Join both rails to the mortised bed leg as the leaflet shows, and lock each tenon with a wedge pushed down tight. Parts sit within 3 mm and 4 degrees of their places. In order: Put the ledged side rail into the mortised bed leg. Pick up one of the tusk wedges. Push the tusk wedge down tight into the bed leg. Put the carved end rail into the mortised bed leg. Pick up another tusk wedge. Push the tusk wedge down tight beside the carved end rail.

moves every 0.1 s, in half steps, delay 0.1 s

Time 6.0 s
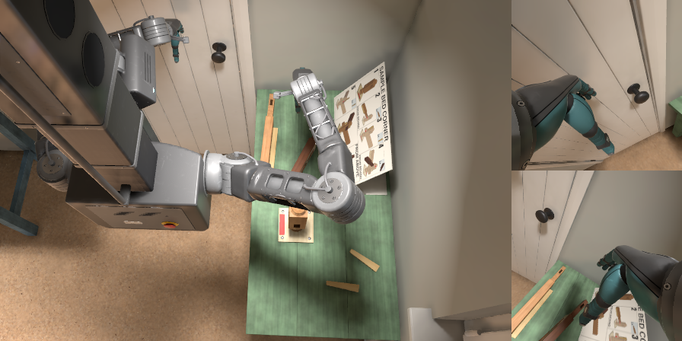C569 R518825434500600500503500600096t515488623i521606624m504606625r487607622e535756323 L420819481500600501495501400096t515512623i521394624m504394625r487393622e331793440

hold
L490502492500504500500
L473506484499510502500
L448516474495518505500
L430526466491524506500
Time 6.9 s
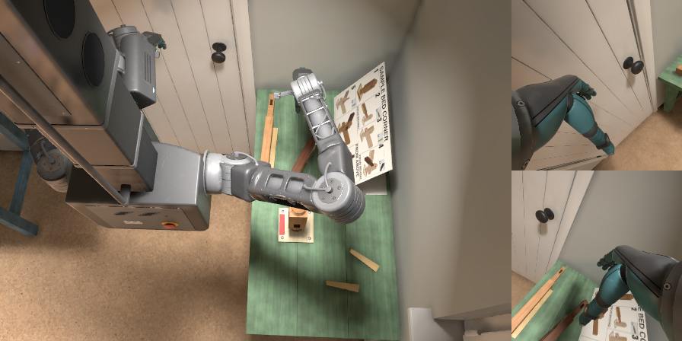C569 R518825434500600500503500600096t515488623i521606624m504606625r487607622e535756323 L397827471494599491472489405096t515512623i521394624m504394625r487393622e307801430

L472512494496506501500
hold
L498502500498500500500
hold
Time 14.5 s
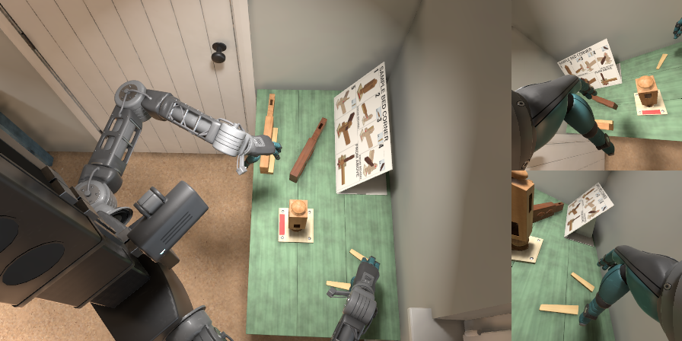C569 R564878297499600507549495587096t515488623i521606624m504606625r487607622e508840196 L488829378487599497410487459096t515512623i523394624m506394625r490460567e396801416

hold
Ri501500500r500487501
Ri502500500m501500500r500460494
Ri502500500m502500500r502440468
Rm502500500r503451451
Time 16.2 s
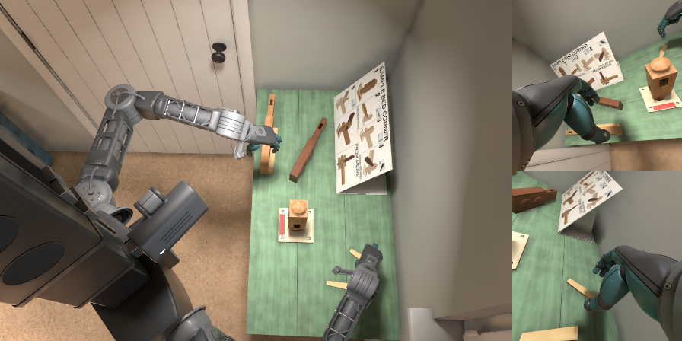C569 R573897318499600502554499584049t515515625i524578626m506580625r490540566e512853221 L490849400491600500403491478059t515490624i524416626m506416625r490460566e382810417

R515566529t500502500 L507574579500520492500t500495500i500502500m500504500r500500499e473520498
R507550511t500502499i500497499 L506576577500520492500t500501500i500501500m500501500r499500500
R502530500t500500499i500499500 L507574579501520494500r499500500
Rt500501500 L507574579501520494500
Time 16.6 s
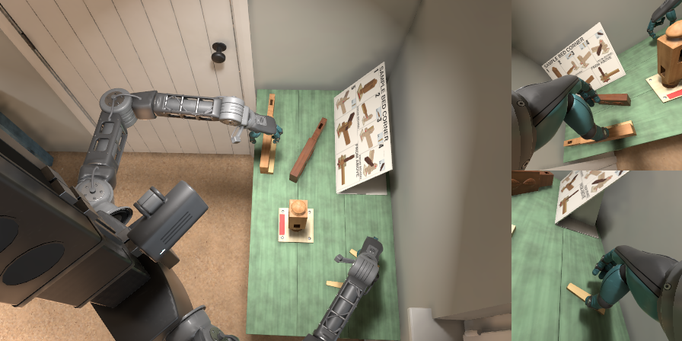C569 R575908322500600500555500584044t515517624i524575625m506577625r490540566e511856228 L491865417496600500400496494057t515489624i524417626m506417625r490460566e379815416

L507574579501520494500r501500500
L507574579501520494500
L506576566501518496500
L504578550501514496500
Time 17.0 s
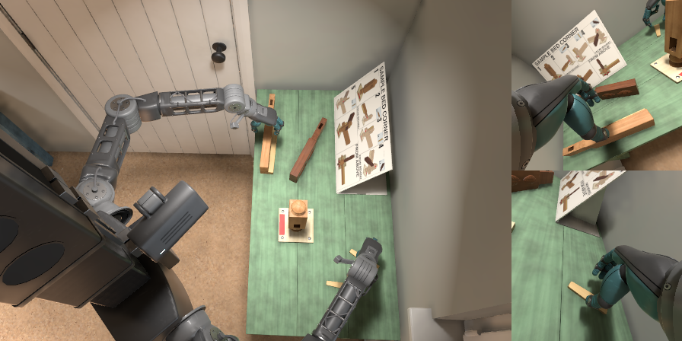C569 R575908322500600500555500584044t515517624i524576626m506577625r490540566e511856228 L492879432500600500400500506058t515490624i524417626m506417625r490460566e383822414

L501566529501508498500
R500500500 L501550512
L500528502
L500510500
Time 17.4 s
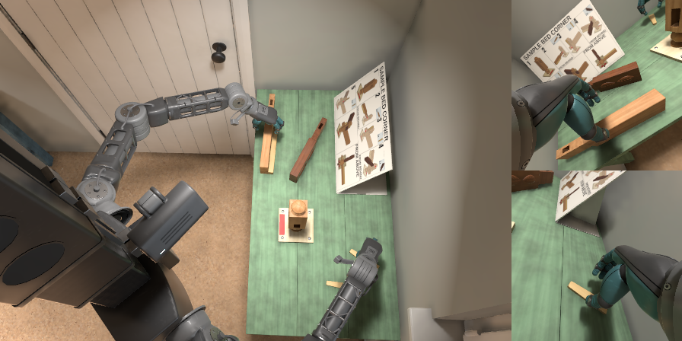C569 R575908322500600500555500584044t515517624i524576626m506577625r490540566e511856228 L493893438501600501401501512058t515490624i524417626m506417625r490460566e387827412

hold
hold
L500518500t500497500i500502500m500502500e506502499
L502540501500502500500t500495500i500505500m500505500e511508493
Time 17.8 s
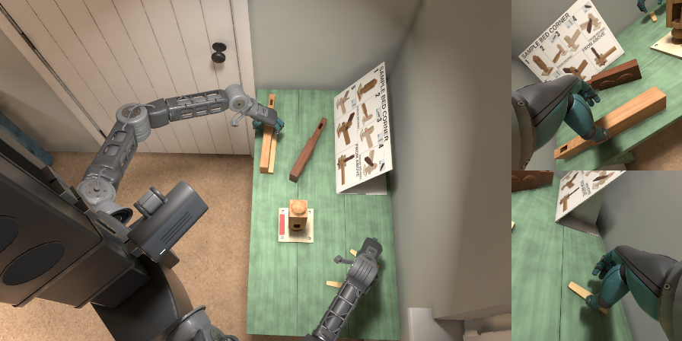C569 R575908322500600500555500584044t515517624i524576626m506577625r490540566e511856228 L493894438501600501401501512057t515489624i524417626m506417625r490460566e387827412

L502554501t500495500m500505500
L502556500i500502500m500502500
L500550500t500487498i499506499m500506498r500500498
L500538500t500497500i500503500m500502500r499500500
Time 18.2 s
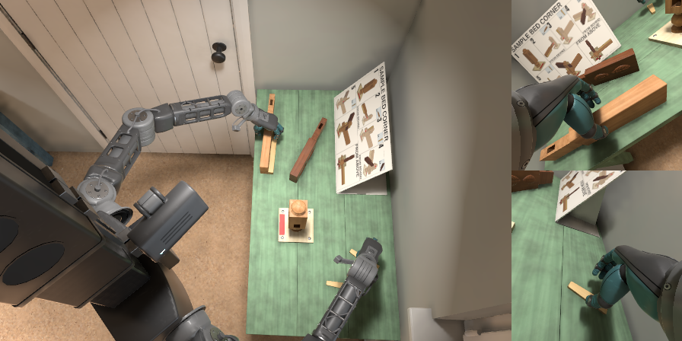C569 R575908322500600500555500584044t515517624i524576626m506577625r490540566e511856228 L493906438501600501401501512044t515482624i524423625m506423625r490460566e391832409

L500520500t500502500i501500500m500500501
Li500498500m500498501r500500501
hold
hold
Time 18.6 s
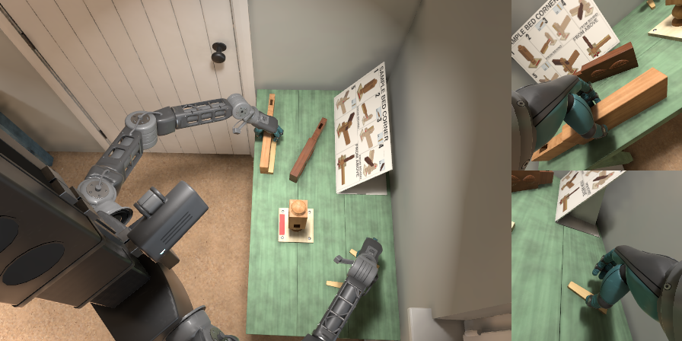C569 R575908322500600500555500584044t515517624i524576626m506577625r490540566e511856228 L493908438501600501401501512046t515484624i523423625m506423625r490460566e392833408

Lt500495500i500505500m500505500
hold
Lt500495500i500505500m500505500
Lt500496500i500505500m500505500
Li500505500m500505500
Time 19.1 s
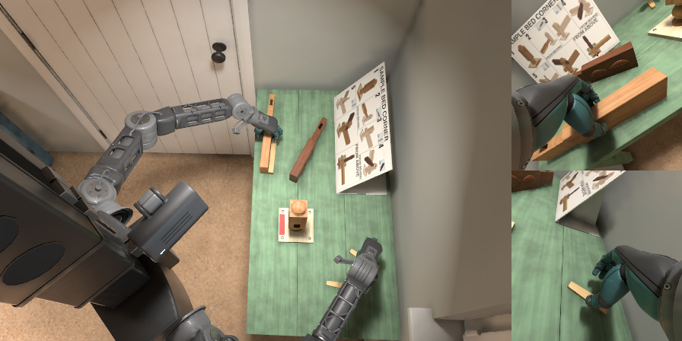C569 R575908322500600500555500584044t515517624i524576626m506577625r490540566e511856228 L493908438501600501401501512035t515478624i523429625m506428625r490460566e392833408

Lt500497500i500505500m500505500
Lt500496500i501500500m500505500
Lt500494499i500503499m500503498
Lt501480494i499510497m500509495r500500498
Lt503467488i498517495m499516493r500500497
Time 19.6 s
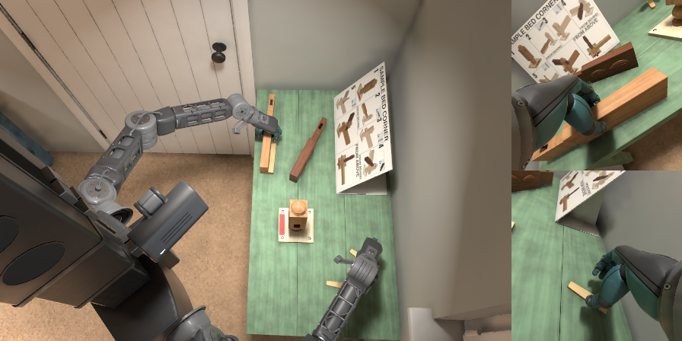C569 R575908322500600500555500584044t515517624i524576626m506577625r490540566e511856228 L493909438501600501401501512028t515475624i524432625m506433625r490460565e392833408

L500498500t504465486i497518494m499518493r500500497
L500484500t504465486i497519494m499519493r500500497
L500468502r500500497
L503452503m500518492r500500497
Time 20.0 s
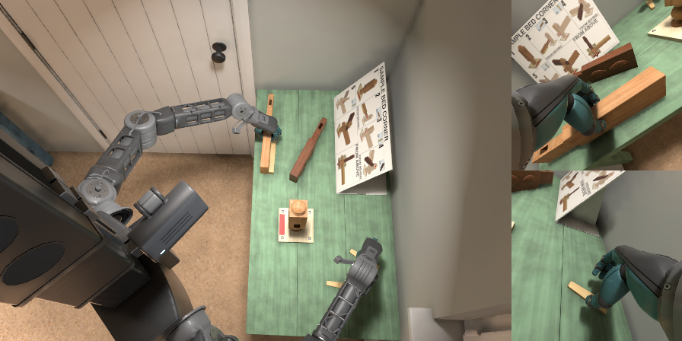C569 R575908322500600500555500584044t515517624i524576626m506577625r490540566e511856228 L493906438501600501401500512026t516474624i523433625m505434626r490460561e391832409

L503444503r500500497
L502450501
L500466500r500499498
L502482500
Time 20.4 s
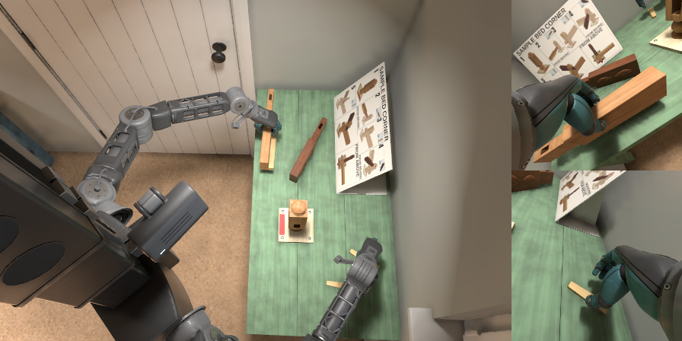C569 R575908322500600500555500584044t515517624i524576626m506577625r490540566e511856228 L493897438501600501401501512026t516474624i523433625m506434625r490460558e388829411

hold
Lr500499499
hold
hold
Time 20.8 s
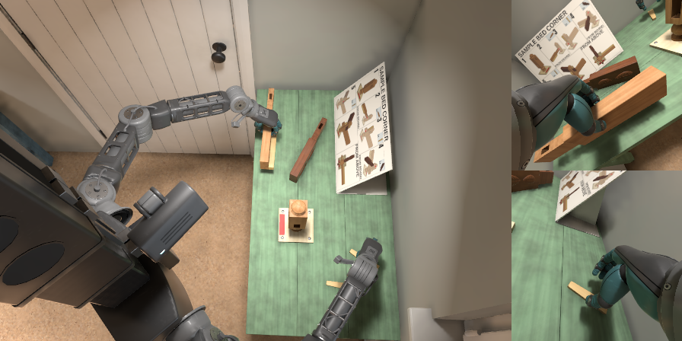C569 R575908322500600500555500584044t515517624i524576626m506577625r490540566e511856228 L493896438501600501401501512026t516474624i523433625m506434625r490458557e388828411

Lr500499499
L500496502
hold
hold
R500520500t500503500i500498500m500498500
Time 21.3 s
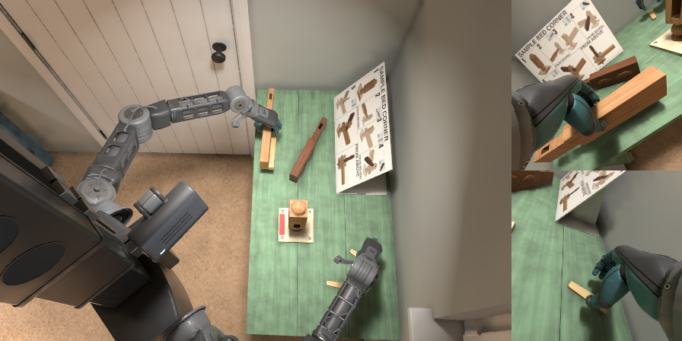C569 R575908322500600500555500584044t515517624i524576626m506577625r490540566e511856228 L493896438501600501401501512026t516474624i523433625m506434625r490457556e388828411

R500542500t501515497i499492498m500493498r500501498
R498554500t500504499i500497499m500498499r500500499
R499552502500502500500t501515497i499492499m500492498r500500498
R500540500t499496501i500501501m500499501r500500501
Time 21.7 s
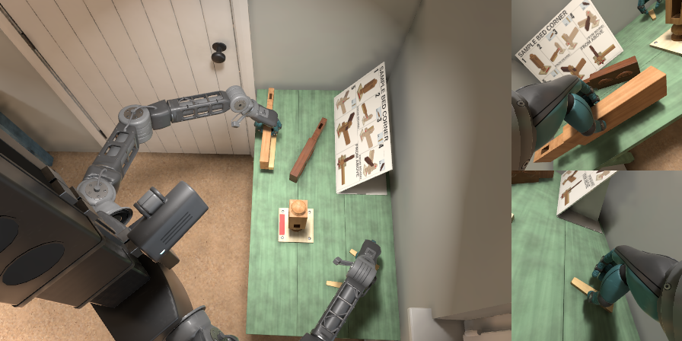C569 R575917322500600500555500584031t516526623i523571624m506572624r490540565e509858230 L493896438501600501401501512026t516474624i523433625m506434625r490457556e388828411

R502524500t500505500i500498500m500497500r499500500
R502512500t499492502i501503501m500502502r500500502
R500506500m500502501r500500501
Rt499493501i500503501
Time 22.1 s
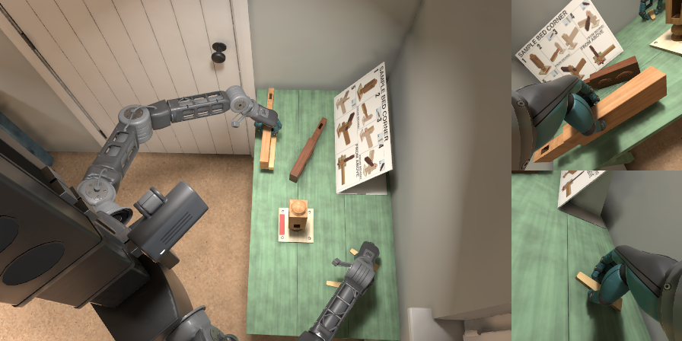C569 R575921322500600501556499583028t516527624i524569625m506570625r490540566e508859231 L493896438501600501401501512026t516474624i523433625m506434625r490457556e388828411

Rt499493501i500503500
Rt499497501i500501500m501500500
Rt500504500i500497500m500497500r500500499
Rt500510498i500493499m500495498r500500497
Rt501516496i499491498m499493497
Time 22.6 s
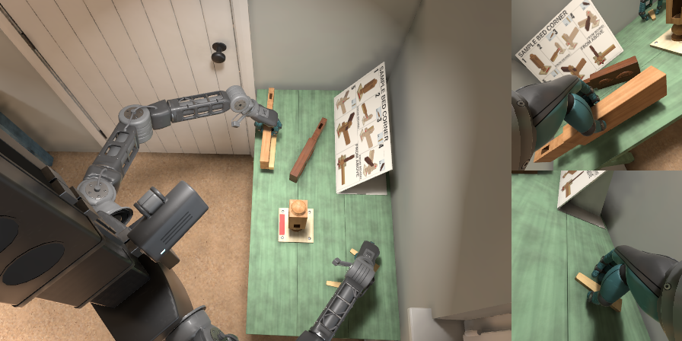C569 R575921322500600500556500583028t516526624i524569625m506569625r490540566e508859231 L493896438501600501401501512026t516474624i523433625m506434625r490457556e388828411

Rm500494498r500500497
Rt501510497i499495499m500495499r500500497
R498502499i500495499
R498490499t501510497i500494499m500495499r500500497
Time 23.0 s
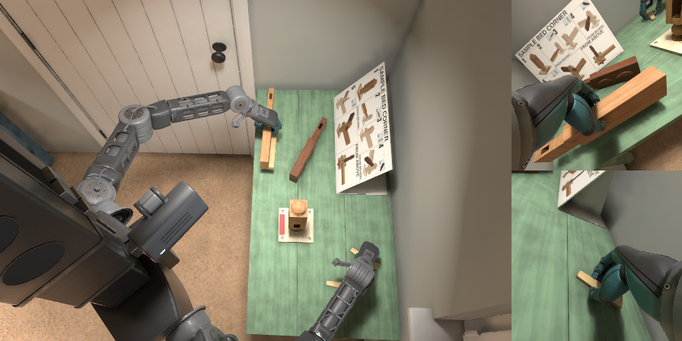C569 R575921322500600501555500583015t516534622i523564624m506565623r490540561e508859231 L493896438501600501401501512026t516474624i523433625m506434625r490457556e388828411

R500474500
R502456501m500494498r500501497
R502448501
R500458500
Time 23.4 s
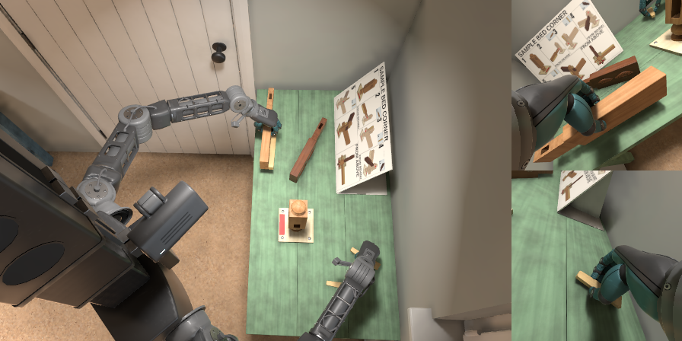C569 R575915322500600500556500583015t516534623i524564624m506564624r490541558e510857229 L493896438501600501401501512026t516474624i523433625m506434625r490457556e388828411

R500470500t501511497i499493498r500501498
R500484502
R500494502
hold
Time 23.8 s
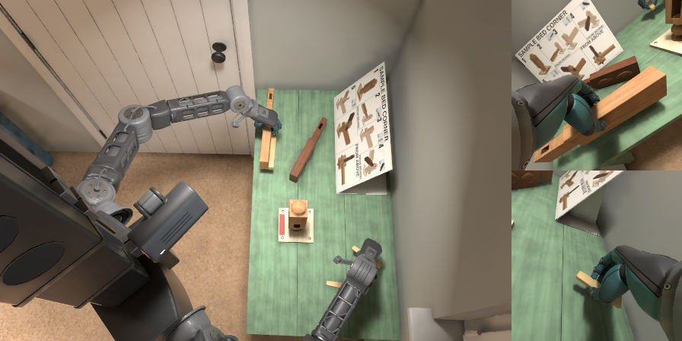C569 R575909322500600500556500583015t516534623i524563624m507564624r490542556e510856228 L493896438501600501401501512026t516474624i523433625m506434625r490457556e388828411

hold
R496480499504500499500 L500494482500502498500
R492458500508502500500 L498490459500504498500
R489434498511504502500 L494488434498504499500e473490509
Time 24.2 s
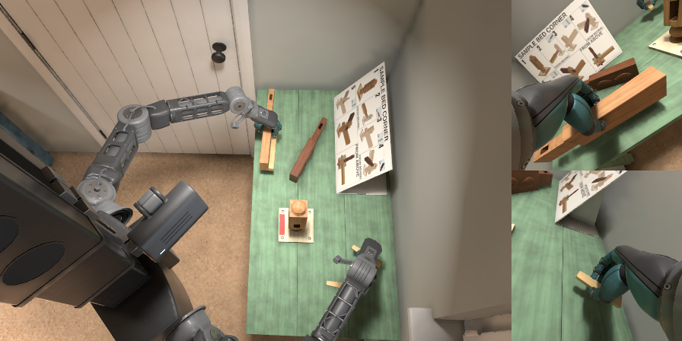C569 R574903322500600504556497582015t516534623i524563624m507564624r490542556e510856225 L493895432502600501401502514026t516474624i523433625m506434625r490457556e386828412

R488416501513504501500 L494486415498506499500e471488509
R488408501515508503500 L489484406
R487416499514510505500 L486488399500502502500
R489436497512508505500t502512496m499494498r500501500 L483490395501498504500
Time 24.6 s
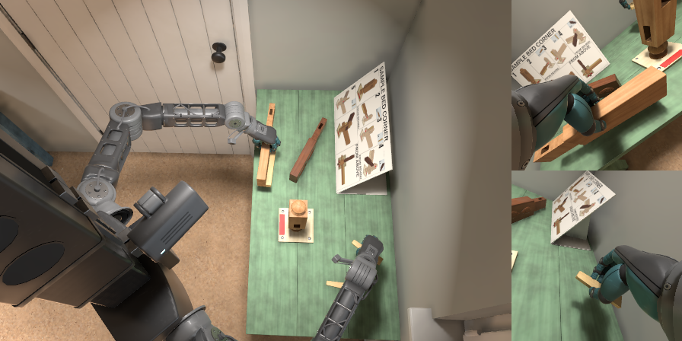C569 R571886322499599513561490579015t516534623i524563624m507564624r490542556e511854220 L491893414501600500401501516026t516474624i523433625m506434625r490457556e379826413

R491458498509506504500 L485490397503494503500t503465485
R496478499505504503500 L485490397505492503500
R498494500 L487488396505490503500
L491486395503488503500
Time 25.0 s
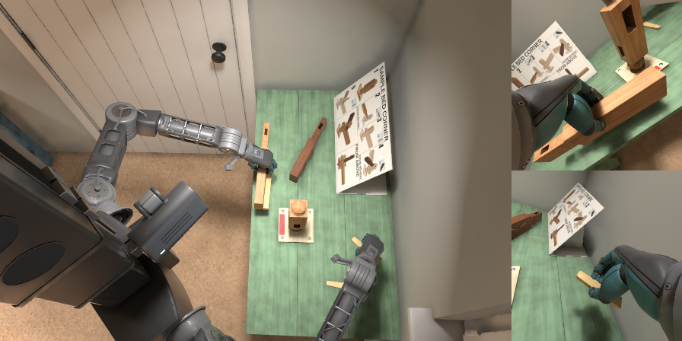C569 R570881322497598518563488576015t516534623i524563624m506563624r490543556e510853218 L487891391499600504401498511026t516474624i523433625m506434626r490457556e377828413

L495486394505488503500
L499484395505488505500e540522488
L501484395505488505500e552524483
L503482394505488503500e560528477
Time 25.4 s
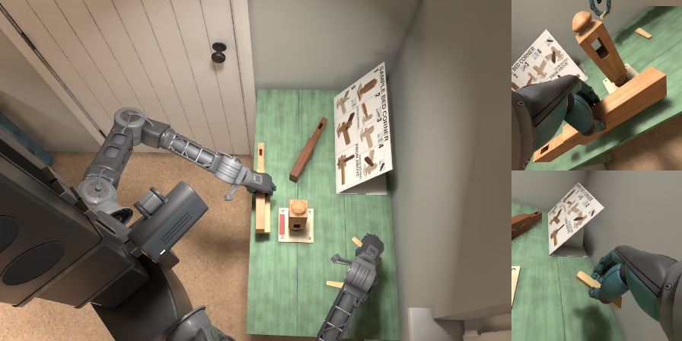C569 R570881322497598517563488576015t516534623i524563624m506563624r490543556e510853218 L487889368496600507400495501026t516474624i523433625m506434626r490457556e385833410

L505484394505488503500e567532469
L509484395505490503500e575530463
L514482396505492503500e582528455
L516482395504492501500e584526449
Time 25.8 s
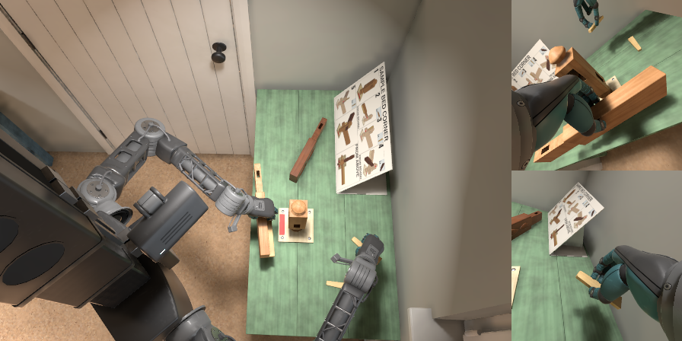C569 R570881322497598517563488576015t516534623i524563624m506563624r490543556e510853218 L489886345493599510400494493026t516474624i523433625m506434626r490457556e401840402

L516482395504492501500e584522440
L520484398502494501500e583518435
L527486399e578514430
L533488399500500498500e573510427
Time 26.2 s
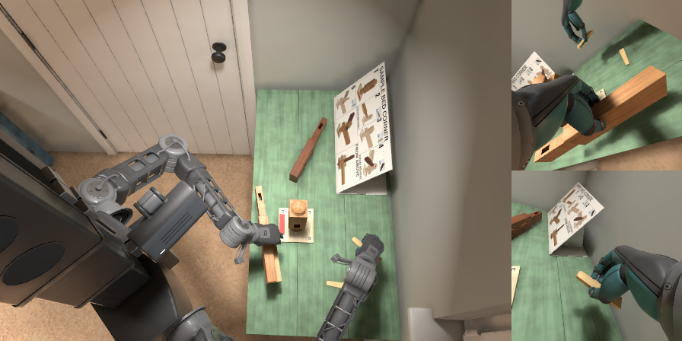C569 R570881322497598517563488576015t516534623i524563624m506563624r490543556e510853218 L493883323491599511401493488026t516474624i523433625m506434626r490457556e419844388

L537488400499502496500e566506426
L543492405497506497500e559502428
L550496410495510495500e551498430
L560500417494516493500e541496439
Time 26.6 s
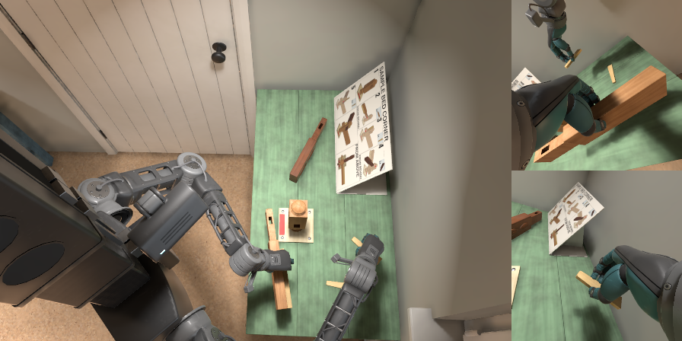C569 R570881322497598517563488576015t516534623i524563624m506563624r490543556e510853218 L503882302494599510400495492026t516474624i523433625m506434626r490457556e432845372

L565508429492520492500e531496449
L556522451490520492500e515500468
L541532474492516494500e504504483
L522532497e495508497
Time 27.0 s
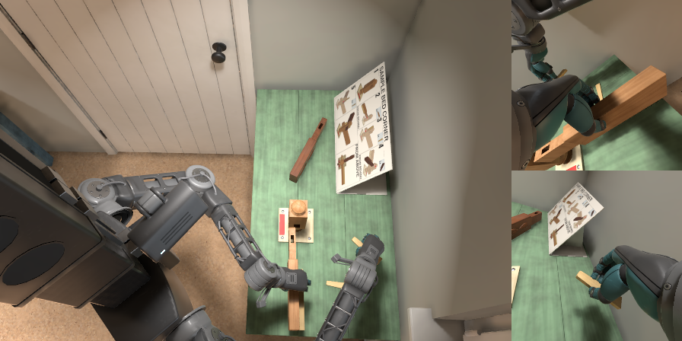C569 R570881322497598517563488576015t516534623i524563624m506563624r490543556e510853218 L515886290500600505400499506026t516474624i523433625m506434626r490457556e437844364

L509526512e490508509
L503514520e489504515
L502502518500500498500e492500516
L501496512
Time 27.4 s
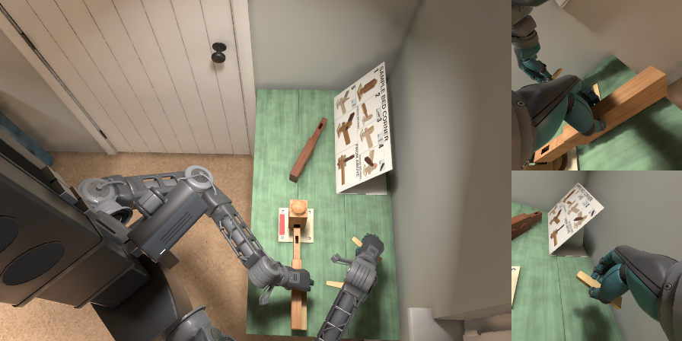C569 R570881322497598517563488576015t516534623i524563624m506563624r490543556e510853218 L516890293501600504400501507026t516474624i523433625m506434626r490457556e435845365

hold
hold
hold
hold
L503496512
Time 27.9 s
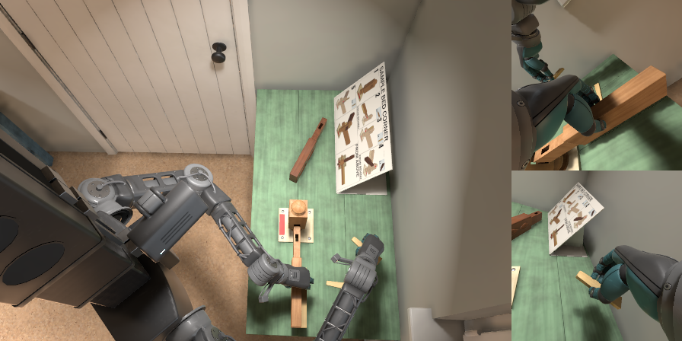C569 R570881322497598517563488576015t516534623i524563624m506563624r490543556e510853218 L516890294501600504400501507026t516474624i523433625m506434626r490457556e435845366

L504494524498500499500
L503494520
L500498508
hold
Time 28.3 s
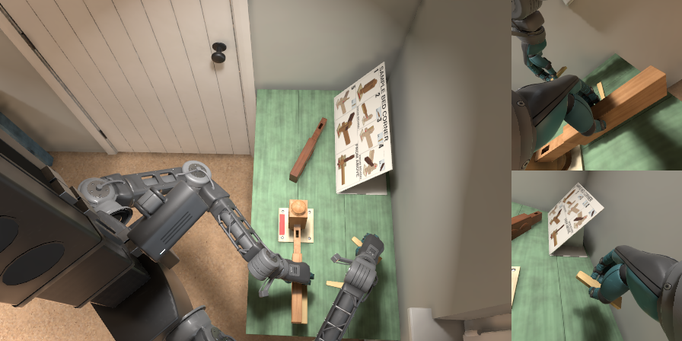C569 R570881322497598518563488576015t516534623i524563624m506563624r490543556e510853218 L517890298502600503400502507026t516474624i523433625m506434626r490457556e434846369

hold
L503498520
L504498540
L504498557
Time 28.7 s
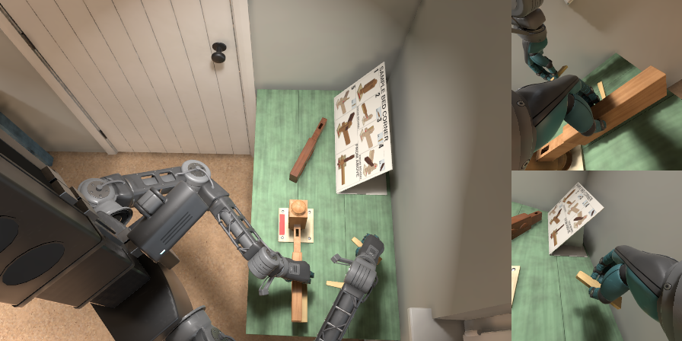C569 R570881321497598517563488576015t516534623i524563624m506563624r490543556e510853218 L517890301502600503400501507026t516474624i523433625m506434626r490457556e432845371

L503496563
L504496567502500500500
L503498565e479486542
L504498557t502465486m499519491e480486538
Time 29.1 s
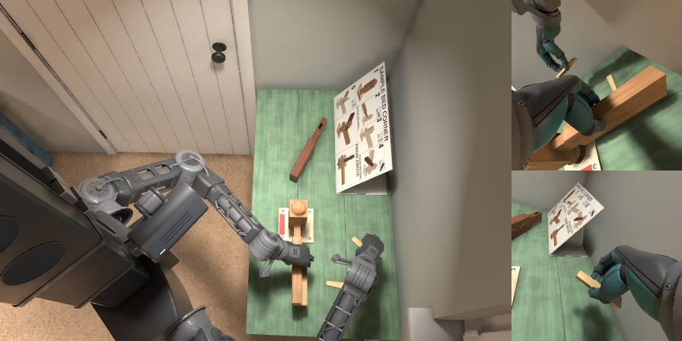C569 R570881322497598517563488576015t516534623i524563624m506563624r490543556e510853218 L517890315502600504400502507026t516474624i523433625m506434626r490457556e427844380

L504498549e482490529
L502498534
L501498522
hold
